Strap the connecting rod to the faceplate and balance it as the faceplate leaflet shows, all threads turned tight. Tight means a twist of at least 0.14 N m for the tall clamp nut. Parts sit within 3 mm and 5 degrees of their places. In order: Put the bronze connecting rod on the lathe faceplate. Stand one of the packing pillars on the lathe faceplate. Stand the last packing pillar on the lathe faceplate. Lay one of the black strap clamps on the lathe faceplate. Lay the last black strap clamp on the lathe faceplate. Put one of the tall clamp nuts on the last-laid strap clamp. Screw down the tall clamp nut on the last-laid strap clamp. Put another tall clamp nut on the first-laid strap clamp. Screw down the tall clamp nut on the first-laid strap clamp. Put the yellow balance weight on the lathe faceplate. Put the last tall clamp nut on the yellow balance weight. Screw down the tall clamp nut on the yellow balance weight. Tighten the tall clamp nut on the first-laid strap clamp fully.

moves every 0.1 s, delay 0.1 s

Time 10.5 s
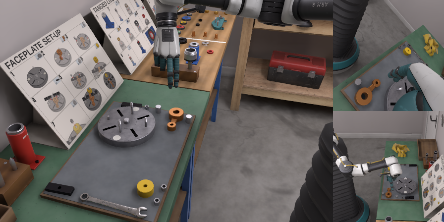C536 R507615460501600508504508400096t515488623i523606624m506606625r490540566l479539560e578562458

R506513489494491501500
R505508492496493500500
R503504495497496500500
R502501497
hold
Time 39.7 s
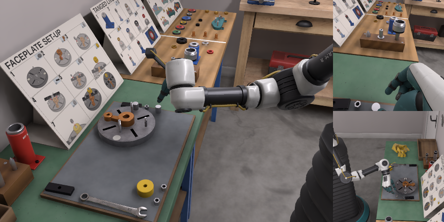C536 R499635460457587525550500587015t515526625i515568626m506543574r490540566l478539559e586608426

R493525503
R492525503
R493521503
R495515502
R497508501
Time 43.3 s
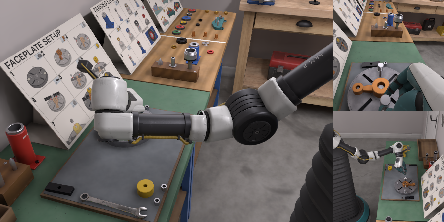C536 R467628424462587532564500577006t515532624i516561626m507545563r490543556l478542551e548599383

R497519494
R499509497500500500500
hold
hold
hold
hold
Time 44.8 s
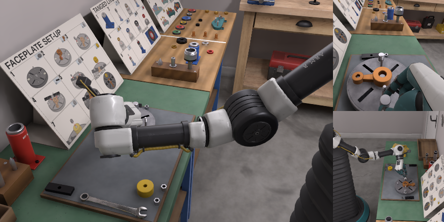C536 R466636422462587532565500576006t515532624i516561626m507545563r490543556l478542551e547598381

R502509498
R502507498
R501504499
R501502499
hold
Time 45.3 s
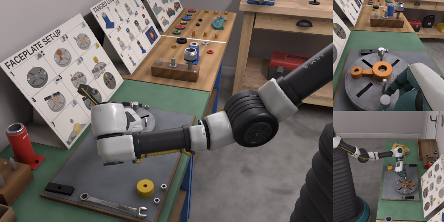C536 R466641422462587532565500576006t515532624i516561626m507545563r490543556l478542551e547598381

R501500499
hold
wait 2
Rt502509498i501491497
Rt499500500i500499500
Rt500498500i500502500
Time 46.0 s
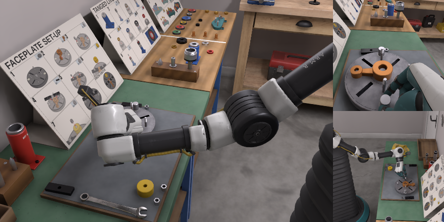C536 R466642422462587532565500576006t515532624i516561626m507545563r490543556l478542551e547598381

Rt500496500i500504500
Rt500490499i500511499m500500502r500499502l500499501
Rt500478500i500523499m500497504r500496503l500500503
Rt500472500i500529500m500499506r500499505l500499504
Rt500479500m500500506r500499503
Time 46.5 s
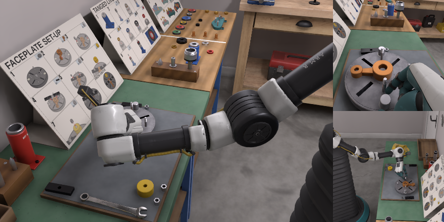C536 R466642422462587532564500576024t515520624i515573625m507544565r490542557l478541552e547598381

Rm499500506r500501505l501498505
Rm499500505r500499505l501498503
Ri499500500m500500504r500499505l501499503
Rr500500502
Rm500500501r500500501l500500501
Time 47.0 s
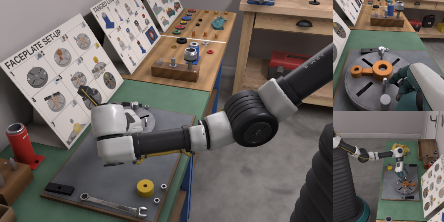C536 R466642422462587532564500576055t515499624i515595626m506544574r490540566l479539559e547598381

hold
R502492500
R502483500
R501473499501494501500
R499467497501484502500
R497469493502475502500
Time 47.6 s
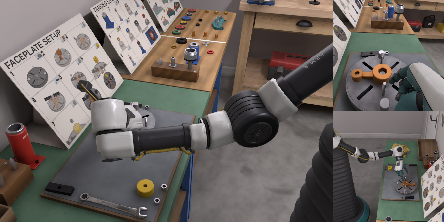C536 R466637422461587532563500578055t515499624i515594626m506543574r490540566l478539559e548599381

R493476489502471503500
R489487485502471503500
R486496483501471503500
R486502482501471503500
R487504483500471504500
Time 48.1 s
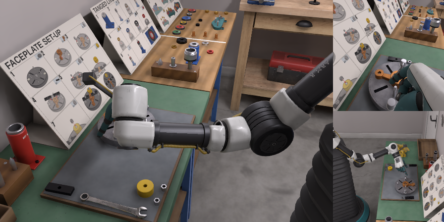C536 R460628415447584510519500598055t515499624i515594626m506543574r490540566l478539559e560608383

R488504485500471504500
R488504486499471504500
R487505486499471503500
R487505485499471503500
R486505485499471503500
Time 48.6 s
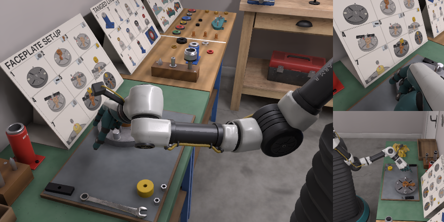C536 R453631407444581484472500596055t515499624i515594626m506543574r490540566l478539559e566612389

R487505485498471503500
R486505485498470503500
R485505485498470503500
R484505484498470502500
R484505483497471502500
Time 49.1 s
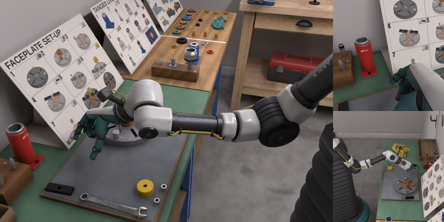C536 R447634400454579459434500575055t515499624i515594626m506543574r490540566l478539559e566611396

R483506482497471501500
R481506481497471501500
R480506480497473501500
R482505481497477501500
R487503484498484501500
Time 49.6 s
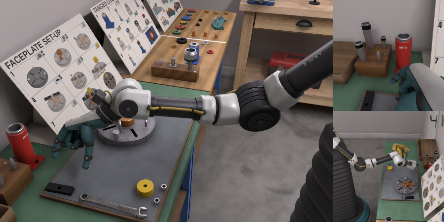C536 R438638389478576438406500533055t515499624i515594626m506543574r490540566l478539559e550599400

R494500491499491500500
hold
hold
hold
R501505495
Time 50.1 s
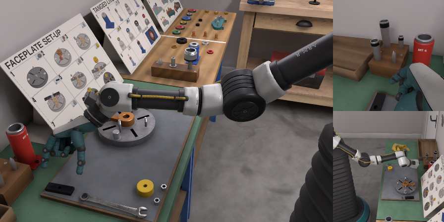C536 R436639386486575435402500522055t515499624i515594626m506543574r490540566l478539559e546595399

R499514489
R498520484
R498521484
R499517488
R501513491
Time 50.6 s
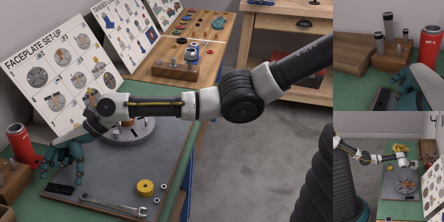C536 R435646382486574435402500522055t515499624i515594626m506543574r490540566l478539559e543593395

R501505495
hold
hold
Rt499506500i500497500
hold
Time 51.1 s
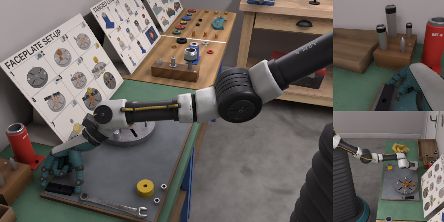C536 R434650380486575435402500522055t516499624i515594626m506543574r490540566l478539559e541591393

Ri500497500
Rt499506500i500497499
Rt499507500
Ri500496500
Rt499507500i501493500
Ri500498500
R501498499500500501500t498502500i500499500
Rt498509500i500493500m500500499r500500499
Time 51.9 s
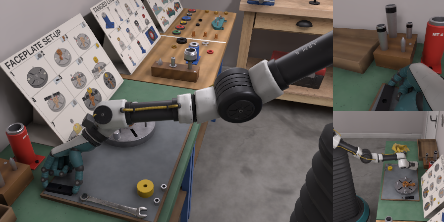C536 R434650380486575435402501522046t517505624i515588625m506543574r490540566l478539559e541591393

Rt499515500i501486500m500500497r500500497l501500497
Rt500519499i502483499
R502497499m500500497r500500497
R502491500t499520499i501484499m500500497r500500497l501501498
R502482501500501501500m500500497l501501498
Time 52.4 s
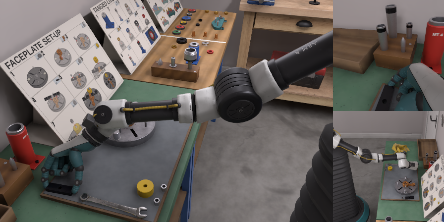C536 R434650380486574435402500522044t516506624i515586625m506544571r490540562l479539556e542592393

R504472503500506501500t501519499m500500497r500500497l500500498
R508465505500512500500i501483499m500500497r500500497l500500498
R513464510500519500500
R517465517500524500500t502519499m500500497r500501498l500501498
R521472522500527500500
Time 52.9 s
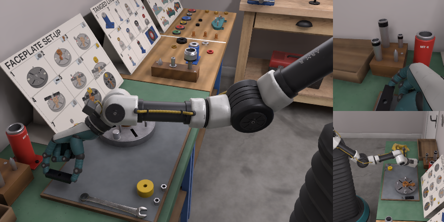C536 R437637383474575439408500539043t515506624i514586625m506544566r490540559l479540553e555604395

R522479524499528500500
R522488525499529500500m500501498r499501499l500501499
R522493525500529501500
R522496525500529501500
R522498525500529500500t502519499r500501499
